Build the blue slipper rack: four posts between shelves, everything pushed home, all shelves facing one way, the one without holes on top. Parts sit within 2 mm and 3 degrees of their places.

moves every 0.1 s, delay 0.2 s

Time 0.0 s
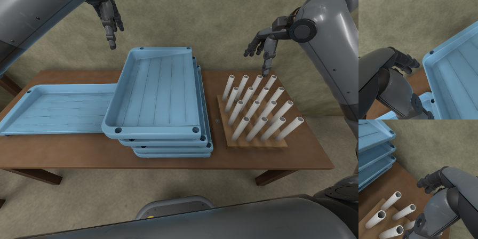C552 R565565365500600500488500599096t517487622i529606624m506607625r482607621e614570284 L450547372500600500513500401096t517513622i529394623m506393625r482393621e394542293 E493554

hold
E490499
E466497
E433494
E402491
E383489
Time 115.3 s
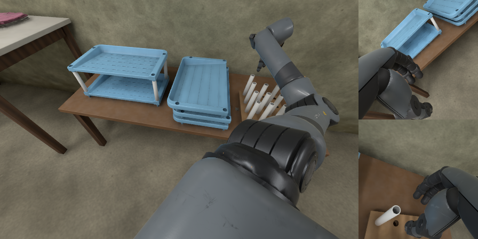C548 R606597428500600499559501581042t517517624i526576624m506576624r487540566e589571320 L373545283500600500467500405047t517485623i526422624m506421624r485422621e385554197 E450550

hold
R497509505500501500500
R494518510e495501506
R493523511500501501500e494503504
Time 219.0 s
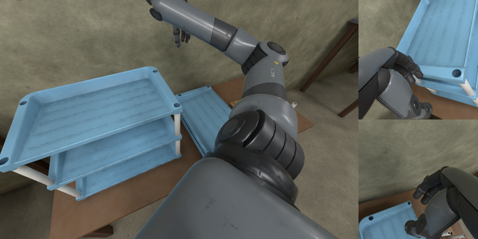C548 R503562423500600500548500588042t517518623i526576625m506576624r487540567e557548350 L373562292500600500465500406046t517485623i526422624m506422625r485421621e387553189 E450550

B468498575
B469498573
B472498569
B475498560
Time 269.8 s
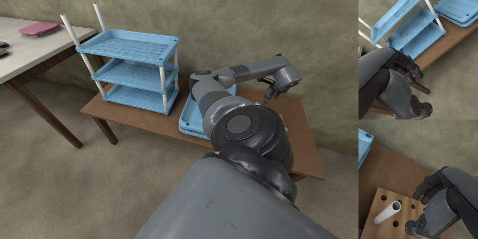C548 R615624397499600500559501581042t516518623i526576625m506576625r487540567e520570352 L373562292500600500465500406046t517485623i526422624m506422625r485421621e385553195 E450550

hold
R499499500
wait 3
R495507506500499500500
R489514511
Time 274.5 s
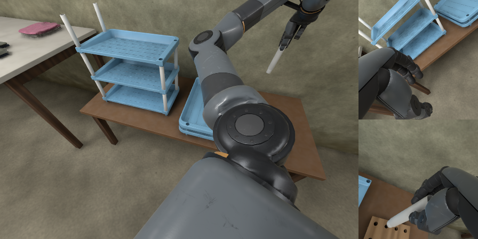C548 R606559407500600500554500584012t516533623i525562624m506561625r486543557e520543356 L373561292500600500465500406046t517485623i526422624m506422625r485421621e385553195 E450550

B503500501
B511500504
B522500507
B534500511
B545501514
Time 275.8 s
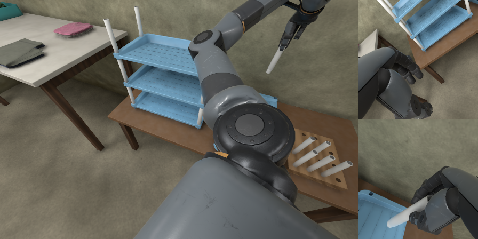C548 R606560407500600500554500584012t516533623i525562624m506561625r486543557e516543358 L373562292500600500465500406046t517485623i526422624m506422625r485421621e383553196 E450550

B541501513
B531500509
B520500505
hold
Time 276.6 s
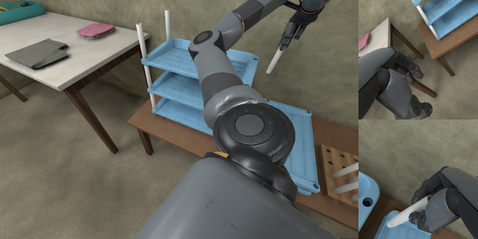C548 R606560407500600500555500584012t516533623i525562624m506561625r486543557e520543356 L373561292500600500465500407046t517485623i526422624m506422625r485421621e385553195 E450550

hold
hold
hold
Rt507540478
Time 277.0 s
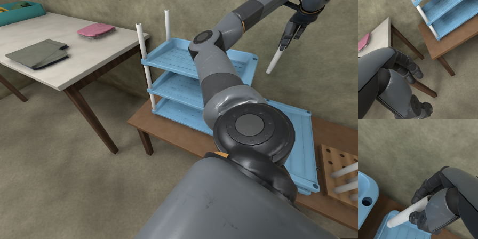C548 R606560407500600500554500584012t516533623i525562624m506561625r486543557e520543356 L373562292500600500465500406046t517485623i526422624m506422625r485421621e385553195 E450550

hold
R500498500
R498487501
R496474504500499500500
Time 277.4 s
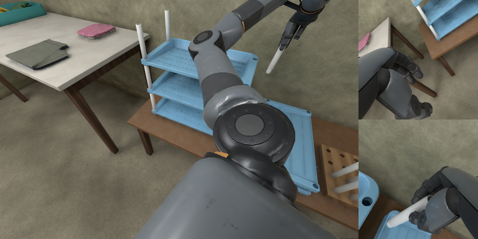C548 R606559407500600500554500584012t516533623i525562624m506561625r486543557e520543356 L373561292500600500465500406046t517485623i526422624m506422625r485421621e385553195 E450550

R493463507500498500500
R490458510500497500500
R485458515500497500500
R480464519501497500500t507542476i498475488m500475485
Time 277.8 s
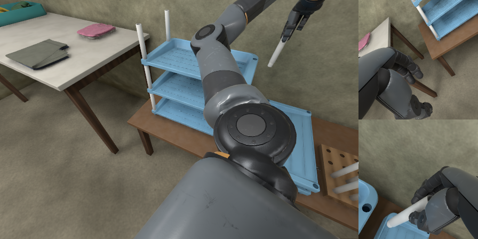C548 R603547409500600499553500585012t516533623i525562624m506561625r486543557e522536356 L373561292500600500465500406046t517485623i526422624m506422625r485421621e385553195 E450550

R477481522501497500500t508546472i498473487m500473484
R477499522500497500500
R485516515m500473483
R495525506
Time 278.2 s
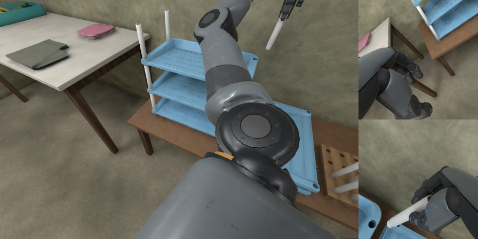C548 R595536418500600499549500587012t516533623i525562624m506561625r486543557e522532356 L373561292500600500465500406046t517485623i526422624m506422625r485421621e385553195 E450550

R500518501
hold
R500500499
hold
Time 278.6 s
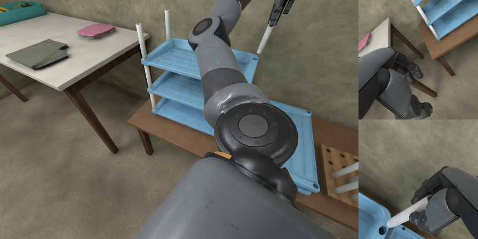C548 R592543420500600499548501588012t516533623i525562624m506561625r486543557e519536356 L373561292500600500465500406046t517485623i526422624m506422625r485421621e385553195 E450550

R499500499
R495503495501500499500
R490505492502500498500e481507498
R488506491501500498500
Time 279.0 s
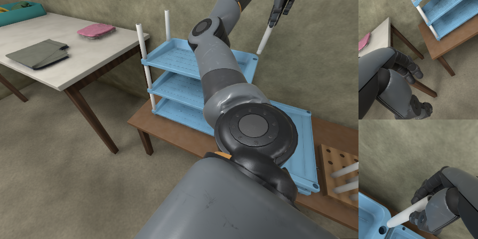C548 R592543420500600500548500588012t516533623i525562624m506561625r486543557e518537356 L373561292500600500465500406046t517485623i526422624m506422625r485421621e385553195 E450550

R490507492501500498500
R496507496
R501507499
R503507500
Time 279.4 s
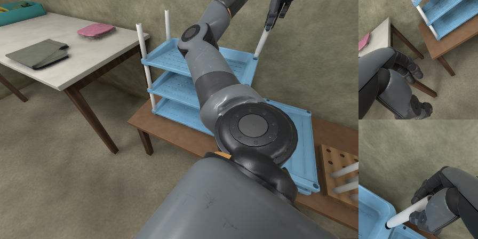C548 R588546417504600502548496588012t516533623i525562624m506561625r486543557e511541355 L373561292500600500465500406046t517485623i526422624m506422625r485421621e385553195 E450550

R502506500
R501506500
R500506500
hold
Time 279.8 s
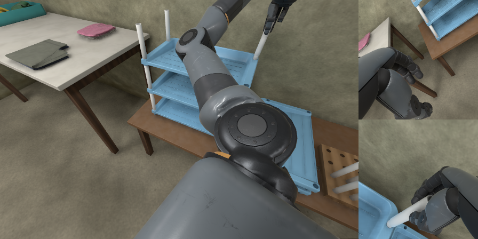C548 R588549417503600502548497588012t516533623i525562624m506561625r486543557e511542355 L373561292500600500465500406046t517485623i526422624m506422625r485421621e385553195 E450550

R500501500
hold
hold
R500502500t504526490i499485495m500485493
R499504501t500501500i500499500m500499500
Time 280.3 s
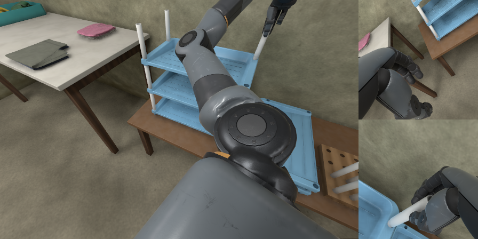C548 R588550417503600502548497588012t516533623i525562624m506561625r486543557e511543355 L373561292500600500465500406046t517485623i526422624m506422625r485421621e385553195 E450550

R499505501t500499500i500501500m500501500
R500505500500500499500t500499500i500502500m500502500
R500507500502500499500t500499499m500502499
R500511500504500498500t500499499i500502499m500502499
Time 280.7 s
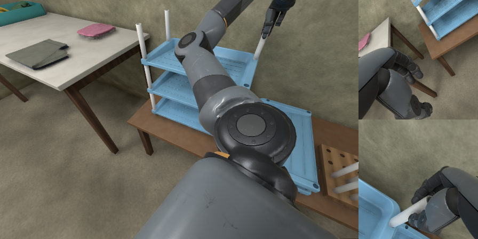C548 R588552417504600502548497588017t516530623i525564625m506563625r486543557e510544355 L373561292500600500465500406046t517485623i526422624m506422625r485421621e385553195 E450550

R500515500506500498500t501492500i501509500m500508500r500499504
R500517501508500498500t501486500i501514500m500512500r500498506
R500516501507500498500t501489501i501510500r500498507
R501514500505500498500i500503500r500499505
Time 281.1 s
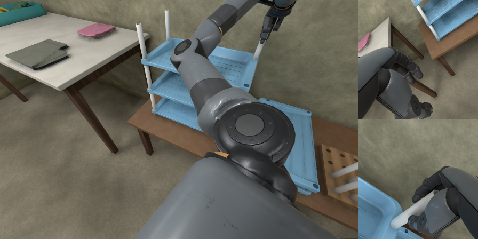C548 R588558418507599511548487587032t517523623i526573625m506571625r487541560e506549353 L373561292500600500465500406046t517485623i526422624m506422625r485421621e385553195 E450550

R501513499r500500504
R500513499
R500515500t500501500
R500518502
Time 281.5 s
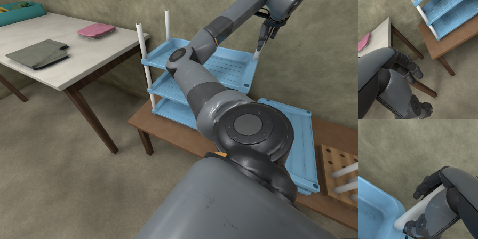C548 R589562418509598516548482586043t517517624i526576625m506576625r487541566e504553353 L373561293500600500465500406046t517485623i526422624m506422625r485421621e385553196 E450550

hold
R500517503
hold
hold
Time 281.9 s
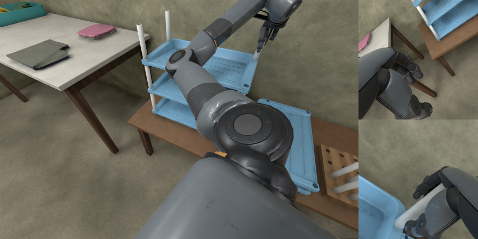C548 R589563418509598516548481586042t517518624i526576625m506576625r487541566e504554353 L374562293500600500465500406046t517485623i526422624m506422625r485421621e385553196 E450550

R500503502499499501500
R500488501
R501469501497500501500
R500451499495500501500e514468506
R499444498494500502500
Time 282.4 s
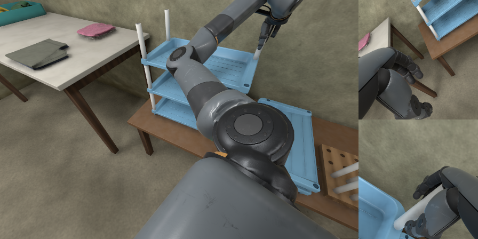C549 R588557417508599513547485587042t517518624i526576625m506576625r487541566e505550353 L373561292500600500465500407046t517485623i526422624m506422625r485421621e384553194 E450550

R500445500493500503500
R502447500493500504500
R503449498494502505500
R504456491497504504500
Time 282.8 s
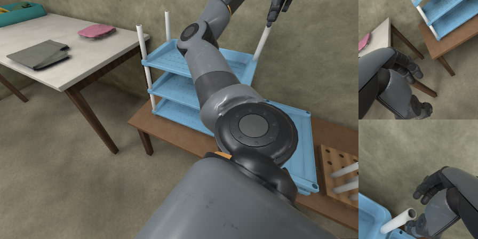C548 R588534417504600503548496588042t517518624i526576625m506576625r487541566e515534355 L373562292500600500465500406046t517485623i526422624m506422625r485421621e385554194 E450550

R506467487500505502500
R504482491
R501495497500501500500
hold
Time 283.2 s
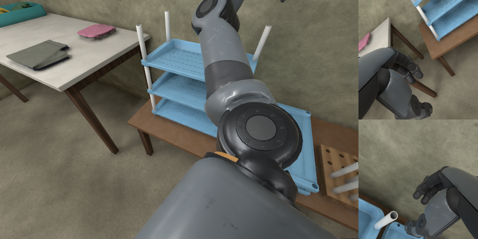C548 R590520413500600500553500585042t517518624i526576625m506576625r487541566e521525354 L373562292500600500465500406046t517485623i526422624m506422625r485421621e385554195 E450550

hold
hold
B494500498
B485500493
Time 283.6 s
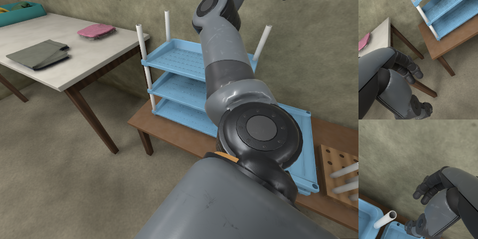C548 R590520413500600500553500585042t517518624i526576625m506576625r487541566e521524354 L373562292500600500465500406046t517485623i526422624m506422625r485421621e385554195 E450550

B473500488
B463501482
B454501477
R504499498 B447502475
